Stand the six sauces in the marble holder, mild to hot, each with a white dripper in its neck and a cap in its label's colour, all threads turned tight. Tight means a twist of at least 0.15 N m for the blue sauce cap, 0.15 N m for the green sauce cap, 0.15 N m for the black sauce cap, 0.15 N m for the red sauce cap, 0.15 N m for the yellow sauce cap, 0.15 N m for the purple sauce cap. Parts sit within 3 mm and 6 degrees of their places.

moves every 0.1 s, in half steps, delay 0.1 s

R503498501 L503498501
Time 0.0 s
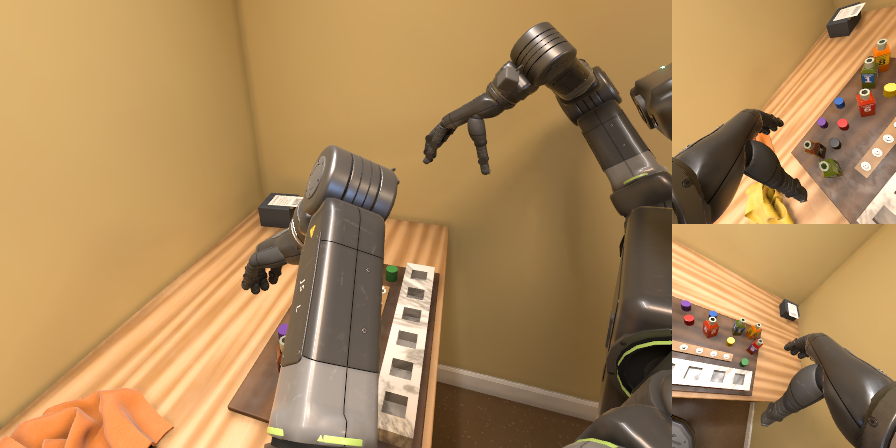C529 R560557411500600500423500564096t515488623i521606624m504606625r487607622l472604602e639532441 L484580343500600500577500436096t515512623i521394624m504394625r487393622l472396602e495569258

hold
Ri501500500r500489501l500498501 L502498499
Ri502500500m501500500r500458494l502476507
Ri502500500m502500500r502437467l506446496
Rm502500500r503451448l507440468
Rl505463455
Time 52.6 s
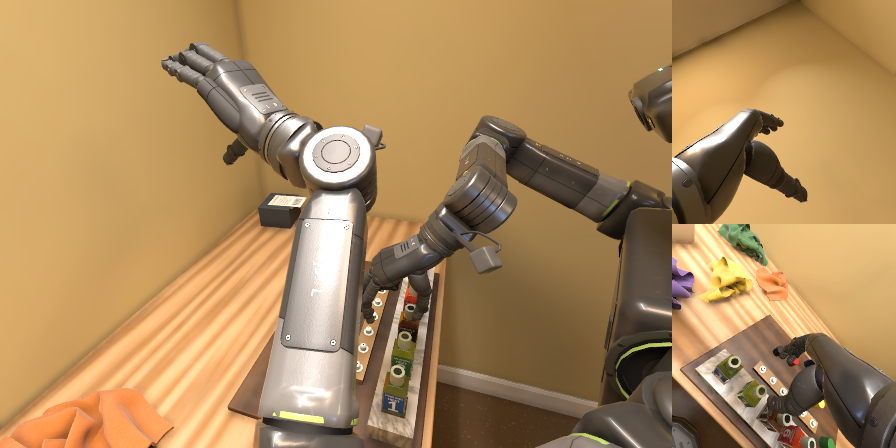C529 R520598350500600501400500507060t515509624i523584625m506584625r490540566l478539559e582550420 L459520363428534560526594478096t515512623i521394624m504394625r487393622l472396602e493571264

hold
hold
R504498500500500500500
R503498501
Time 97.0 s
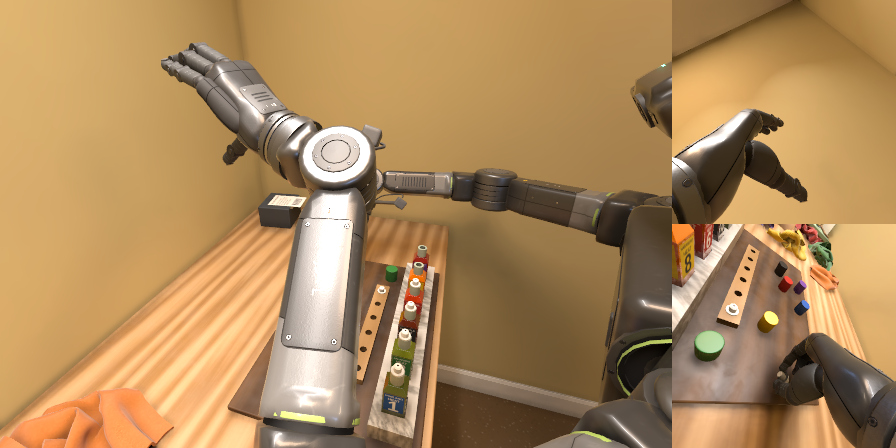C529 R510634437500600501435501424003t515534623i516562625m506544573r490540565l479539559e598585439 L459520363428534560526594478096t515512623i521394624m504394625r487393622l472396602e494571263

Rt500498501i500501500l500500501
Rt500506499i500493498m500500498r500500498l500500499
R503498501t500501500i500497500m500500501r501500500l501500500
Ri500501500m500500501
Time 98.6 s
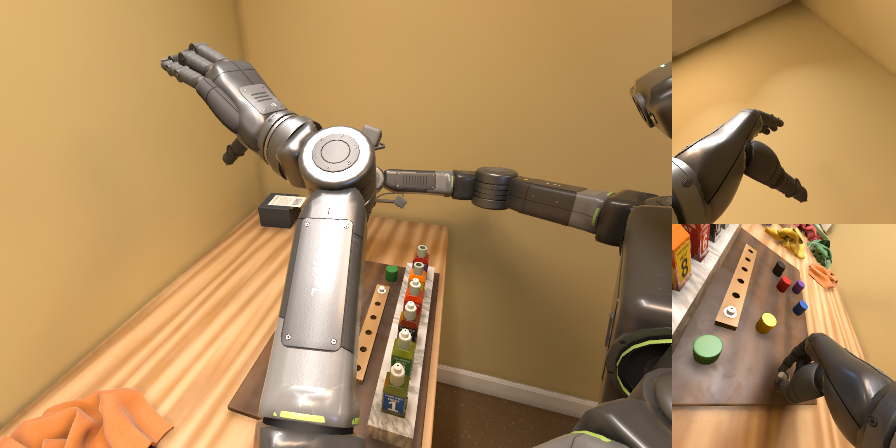C529 R510632436501600502433502426000t515536624i516559624m506544566r490541558l479540553e599583440 L459520363428534560526594478096t515512623i521394624m504394625r487393622l472396602e494571263

R491496485539564500500
R490504483543566505500
R490510483543564509500m500501499r499502499l500501500e485464490
R487514482547566516500e466478478
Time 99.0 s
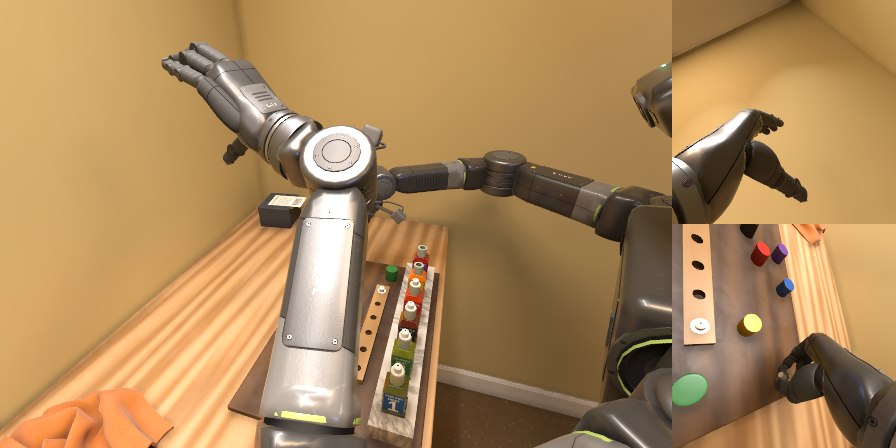C529 R508630435507596526410517460000t515536624i516559624m507544564r490542556l478541551e603574443 L460520363428534560526594478096t515512623i521394624m504394625r487393622l472396602e494571263

R487516482547566520500
R487516487544558523500
R491518489538546521500
R495516491528530516500
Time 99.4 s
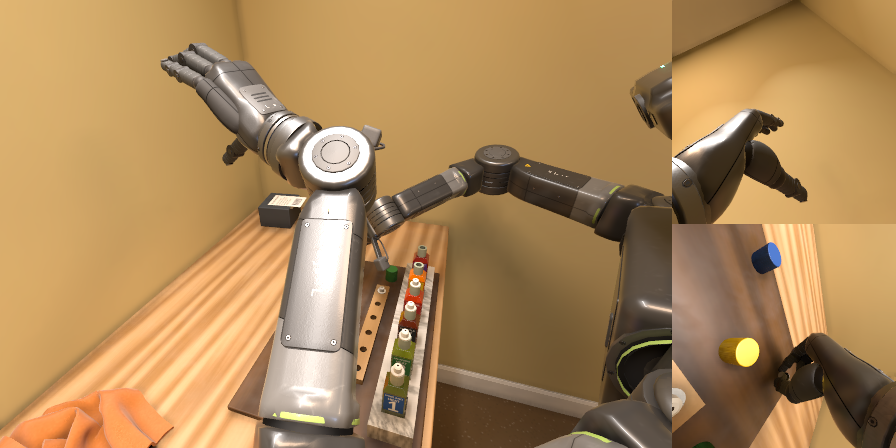C529 R505633433513585552401510509001t515536624i516559624m507545563r490543556l478542551e594571437 L459520363428534560526594478096t515512623i521394624m504394625r487393622l472396602e494571263

R499506498514514508500
R503500501
hold
hold
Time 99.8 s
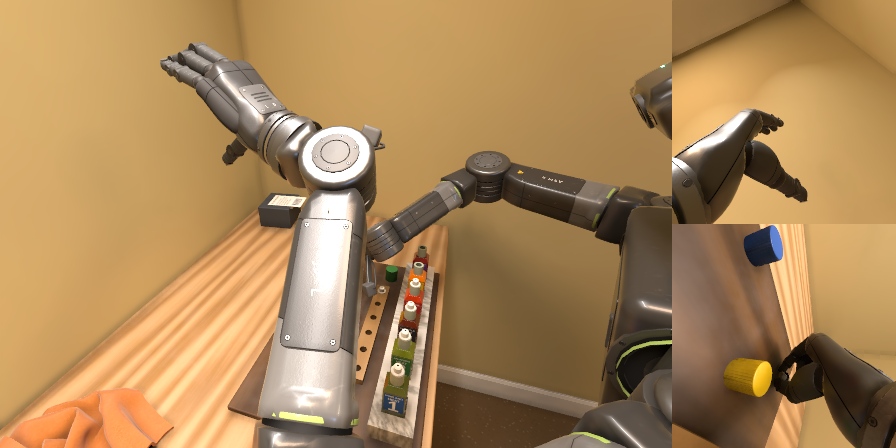C529 R504635432515579560403501523001t515536624i516559624m507545563r490543556l478542551e589574433 L459520363428534560526594478096t515512623i521394624m504394625r487393622l472396602e493571263

hold
hold
Rt501506499i501495499
Rt500503499i500498499
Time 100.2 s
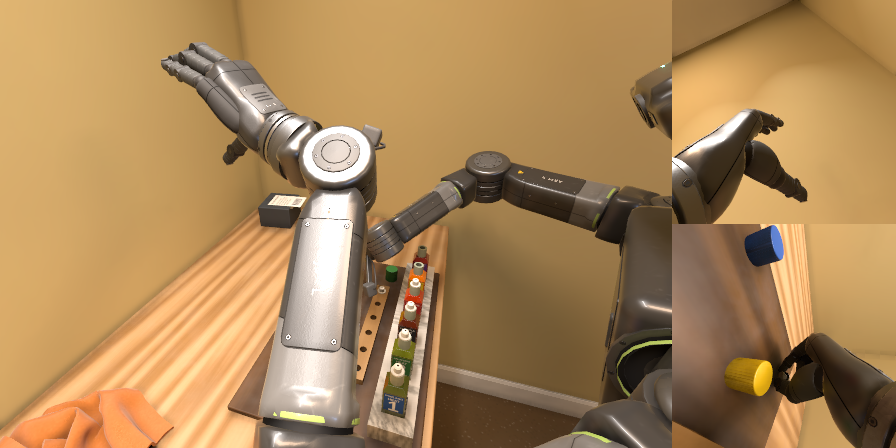C529 R505635432515578560403501523001t515536624i516559624m507545563r490543556l478542551e589574433 L459520363428534560526594478096t515512623i521394624m504394625r487393622l472396602e493571263

Rt500499500i500501500
hold
Rt500498500i500502500
Rt500498500i500503500
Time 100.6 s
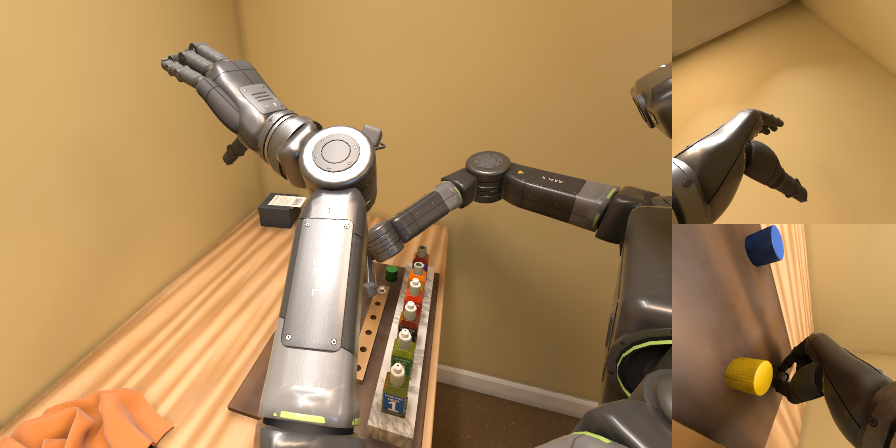C529 R505635432515578560403501523002t515534624i516559624m507545563r490543556l478542551e589574433 L459520363428534560526594478096t515512623i521394624m504394625r487393622l472396602e493571263

Rt500497499i500505500
Rt500497500
Rt500498500i499505501
Ri499504501
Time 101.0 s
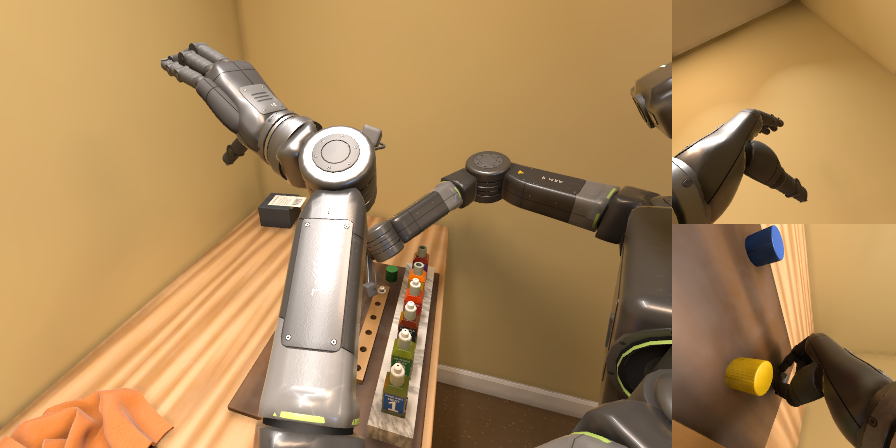C529 R505636432515578560403501523006t515532624i516561624m507545563r490543556l478542551e589574433 L459520363428534560526594478096t515512623i521394624m504394625r487393622l472396602e494571263

Ri499504501
R501496502
R501494502
R503482501t500499500i500501500m500500501r500500501
